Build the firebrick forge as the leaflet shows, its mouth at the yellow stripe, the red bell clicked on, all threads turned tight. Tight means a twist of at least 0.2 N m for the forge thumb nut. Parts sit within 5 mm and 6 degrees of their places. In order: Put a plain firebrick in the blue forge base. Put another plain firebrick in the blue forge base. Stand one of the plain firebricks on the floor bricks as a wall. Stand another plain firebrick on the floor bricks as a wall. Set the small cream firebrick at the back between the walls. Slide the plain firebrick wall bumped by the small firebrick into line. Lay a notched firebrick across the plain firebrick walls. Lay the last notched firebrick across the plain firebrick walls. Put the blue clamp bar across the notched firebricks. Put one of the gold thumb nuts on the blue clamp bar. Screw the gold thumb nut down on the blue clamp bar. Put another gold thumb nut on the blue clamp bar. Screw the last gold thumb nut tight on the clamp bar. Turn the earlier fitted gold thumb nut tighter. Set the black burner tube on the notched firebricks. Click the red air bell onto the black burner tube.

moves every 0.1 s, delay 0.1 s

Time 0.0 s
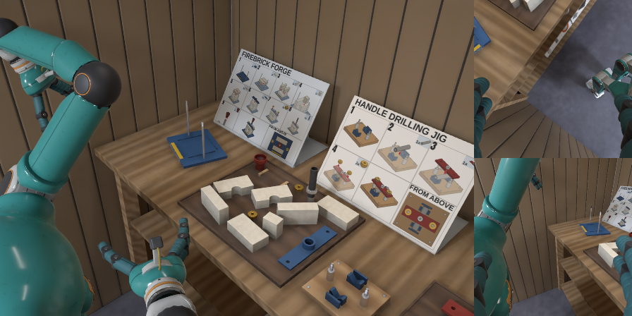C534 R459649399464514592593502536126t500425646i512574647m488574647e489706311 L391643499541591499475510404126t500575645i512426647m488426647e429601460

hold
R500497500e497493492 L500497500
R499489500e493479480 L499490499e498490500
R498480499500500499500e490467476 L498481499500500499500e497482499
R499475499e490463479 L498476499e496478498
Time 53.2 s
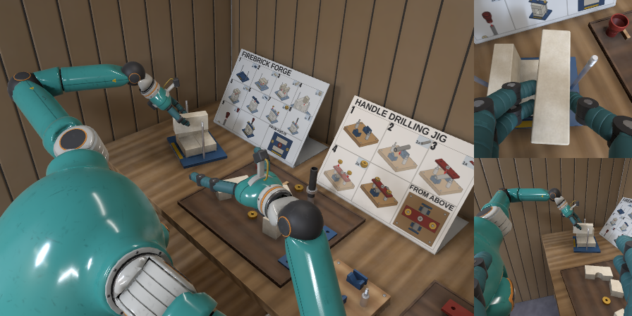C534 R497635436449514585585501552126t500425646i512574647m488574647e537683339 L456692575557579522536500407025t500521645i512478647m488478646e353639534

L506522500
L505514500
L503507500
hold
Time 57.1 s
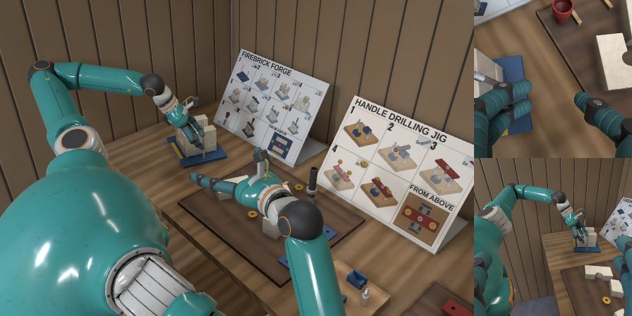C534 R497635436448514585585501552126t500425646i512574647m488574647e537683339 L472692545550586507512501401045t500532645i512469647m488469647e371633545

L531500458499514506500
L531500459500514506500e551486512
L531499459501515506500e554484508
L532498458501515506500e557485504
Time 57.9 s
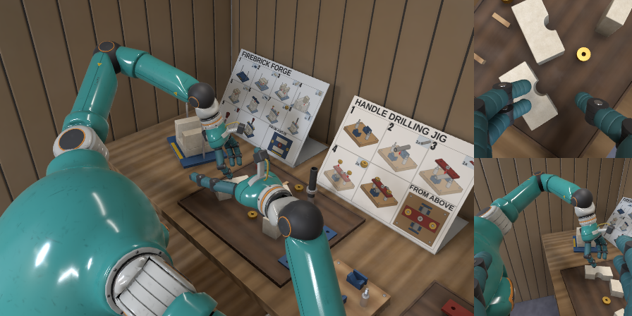C534 R497635436448514584585501552126t500425646i512574647m488574647e537683339 L499692509531595490469501405045t500532645i512469647m488469647e420622549

L531502459503514505500e557494481
L532502459503514505500e556495476
L532504462503514505500e552499474
L529507466503513504500e547503473
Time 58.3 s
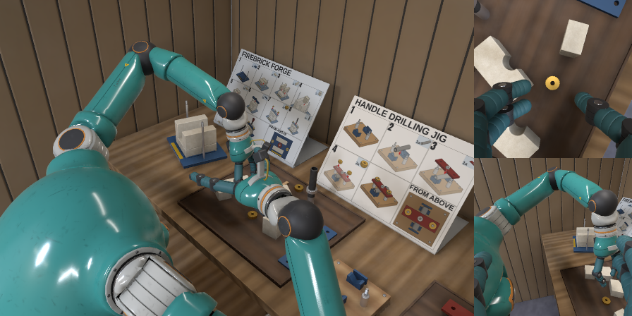C534 R497635436448514585585501552126t500425646i512574647m488574647e537683339 L512693492520597489449501414045t500532645i512469647m488469647e444621539

L524511472502510503500e538507477
L518515480501507502500e528508482
L510515490e517509490
L504512496500501500500e509506495
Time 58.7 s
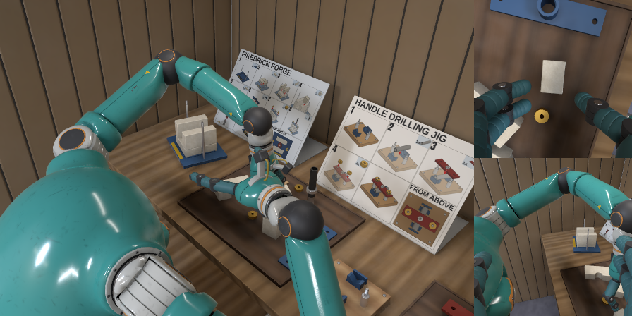C534 R497635436448514585585501552126t500425646i512574647m488574647e537684339 L522699481514598489437500422045t500532645i512469647m488469647e457624531

L502507499e502502499
Le501502500
hold
hold
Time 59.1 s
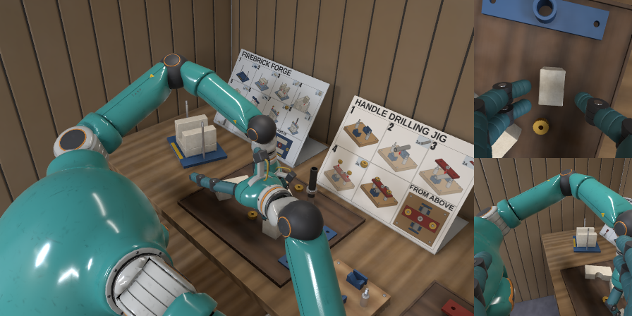C534 R497635436448514585585501552126t500425646i512574647m488574647e537683339 L523701480514598489437500422045t500532645i512469647m488469647e458625531

L500506501500501500500
L501512500
L502516500500501500500
L503517499t500496500i500505500m500504500
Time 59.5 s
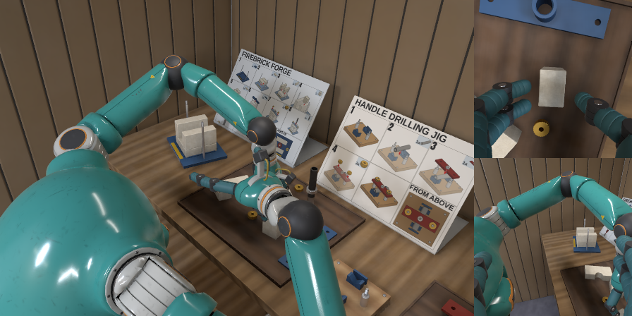C534 R497635436448514585585501552126t500425646i512574647m488574647e537684339 L523705480514598489436500423045t500532645i512469647m488469647e459627531

L502515499t500488500i500512500m500512500
L501511499m500512500
L500506500t500493498i500506498m500506498
L500502500t500484494i500514495m500513496
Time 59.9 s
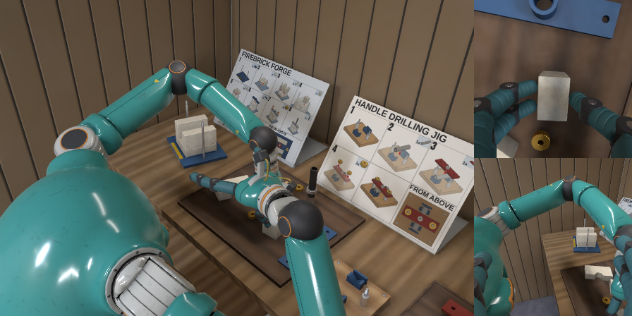C534 R497635436448514585585501552126t500425646i512574647m488574647e537683339 L524710480514598489436500423028t500523646i512478647m488478647e460630531

Lt500473487i500521491m500520492
Lt500472487i500523491m500522492
Lt500472487i500523491m500522492
hold
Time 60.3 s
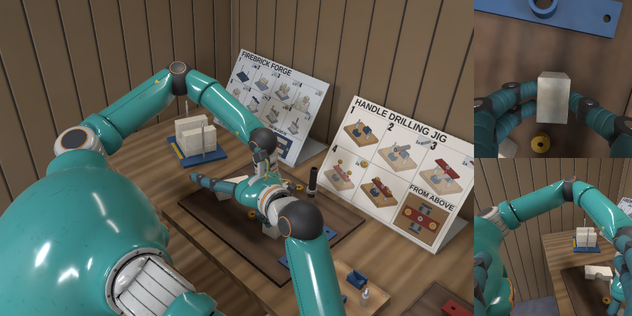C534 R497635436448514585585501552126t500425646i512574647m488574647e537683339 L524710480514598489436500423025t500521644i512479646m488479646e460630531

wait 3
L500492500
L499484502500499500500
L496478508500495500500
L493479515500490500500
L490483521500485500500e481485509
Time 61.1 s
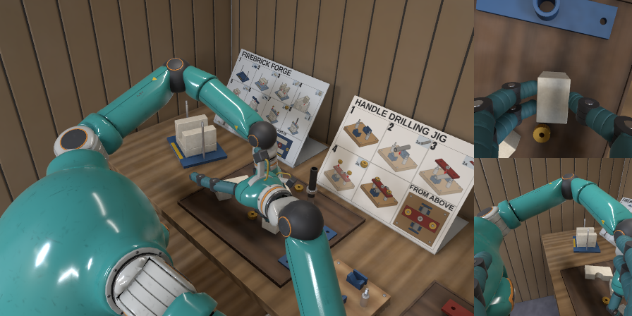C534 R497635436448514585585501552126t500425646i512574647m488574647e537683339 L522704482514598490440500420025t500521644i512479646m488479646e456626533

L488489524500482500500e481487509
L488491526500482500500e479490511
L488491526500482500500
L488493526500482501500
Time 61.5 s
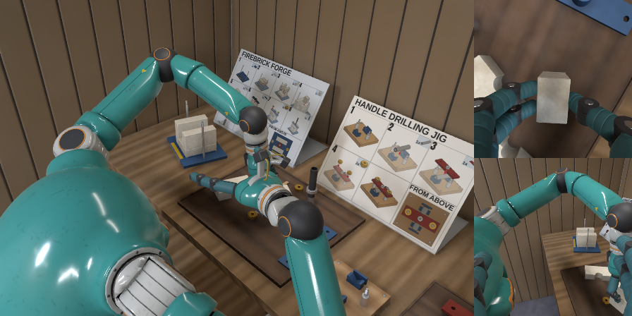C534 R497635436448514585585501552126t500425646i512574647m488574647e536684339 L517699493517598494463501407025t500521644i512479646m488479646e447621538

L488492526500482501500
L488492526500481500500
L488492526500481500500
L488492526500482500500
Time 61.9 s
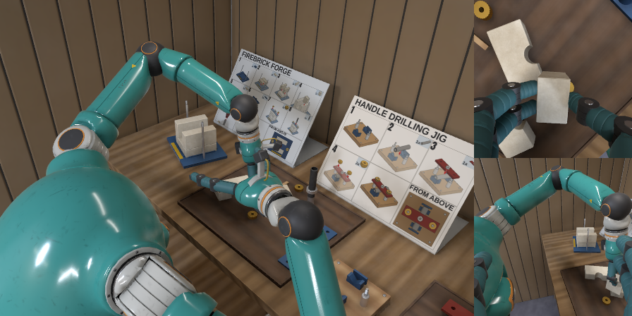C534 R497635436448514585585501552126t500425646i512574647m488574647e536684339 L512695504517598498490500401025t500521644i512479646m488479646e438619542

L488491526500482500500e481494505
L488492525500482500500e481493504
L488492525500482500500
L488492526500482500500
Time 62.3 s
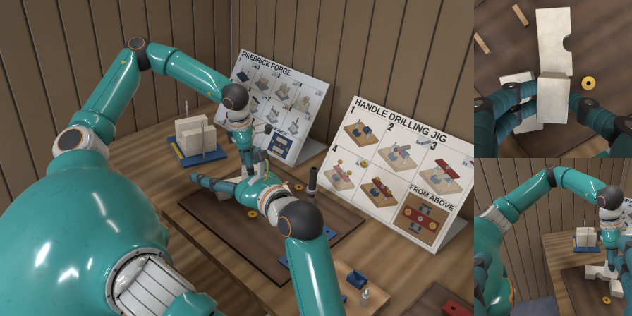C534 R497635436448514585585501552126t500425646i512574647m488574647e537683339 L507692515517598503517500402025t500521644i512479646m488479646e430617544

L488492526501482500500
L488492526501481500500
L488493526500482500500
L488494526500482500500
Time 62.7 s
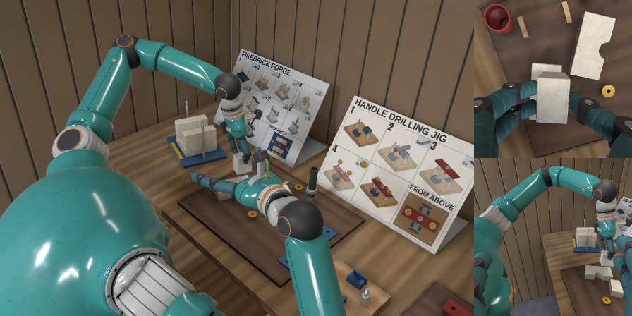C534 R497635436448514585585501552126t500425646i512574647m488574647e537684339 L501688527516598508544500410025t500521644i512479646m488479646e422617546

L488494526500482500500
L488493526500482500500e486497501
L488494526500481500500
L488495526500481500500
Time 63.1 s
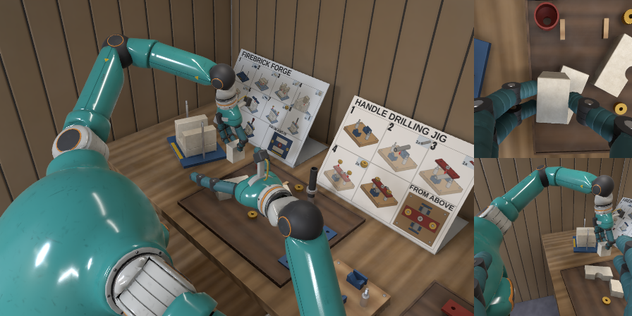C534 R497635436448514585585501552126t500425646i512574647m488574647e537683339 L496686538513598512567500425025t500521644i512479646m488479646e416617547

L488495527500482500500
L488495527500482500500
L488495526500482500500
L488496526500482500500
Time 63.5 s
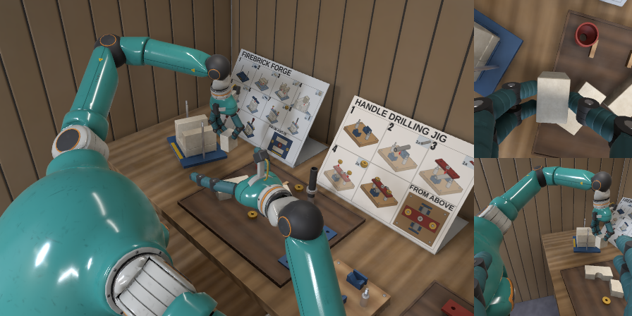C534 R497635436448514585585501552126t500425646i512574647m488574647e537684339 L491684550510598515585500447025t500521644i512479646m488479646e411618548

L488496527500482500500
L488496527500482500500
L488496527500482500500e495499500
L488496526500482500500e496498499
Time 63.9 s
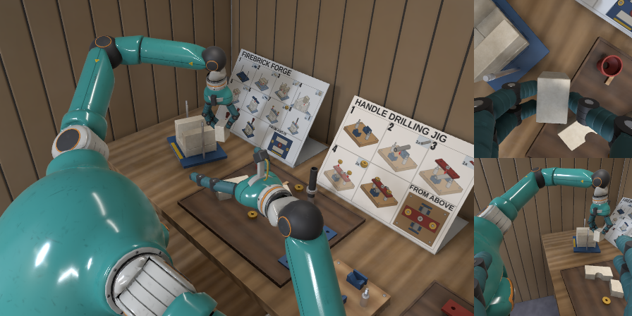C534 R497635436448514585585501552126t500425646i512574647m488574647e536683339 L485682562505598517596500471025t500521644i512479646m488479646e408619549

L488496526500481500500
L488496526500481500500
L488496527500482500500
L488497527500482500500
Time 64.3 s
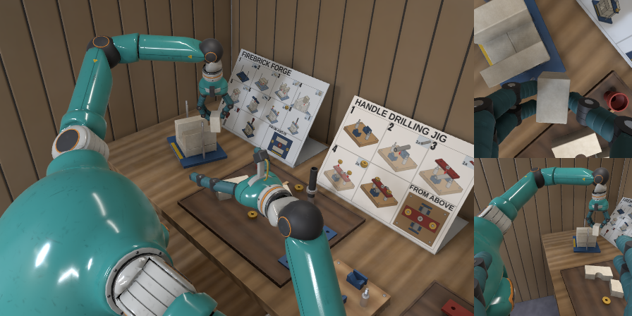C534 R497635436448514585585501552126t500425646i512574647m488574647e537683339 L480680573501598517600499499025t500521644i512479646m488479646e406619549

L488497526501482500500
L488498525501482500500
L489500524500484501500
L491504521500486500500
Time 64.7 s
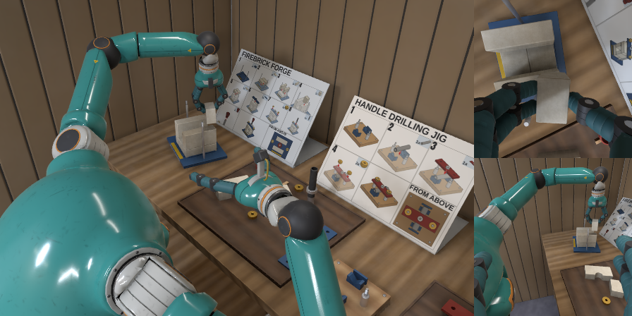C534 R497635436448514585585501552126t500425646i512574647m488574647e537683339 L474679584496598517597500526025t500521644i512479646m488479646e407621549

L493508517500489500500
L496511510500493500500
L499511504
L500507501
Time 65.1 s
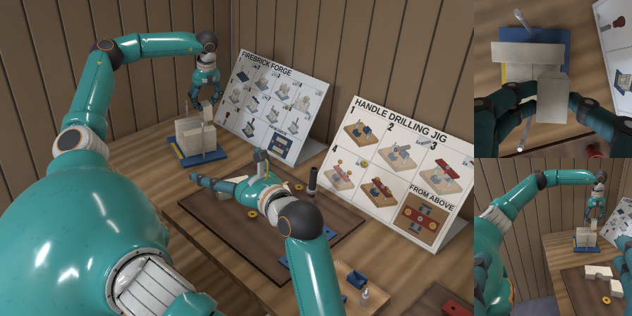C534 R497635436448514585585501552126t500425646i512574647m488574647e537684339 L472683591493598516592500539025t500521644i512479646m488479646e408622550

hold
hold
L499503501500498501500
L499508503499497502500e507498499
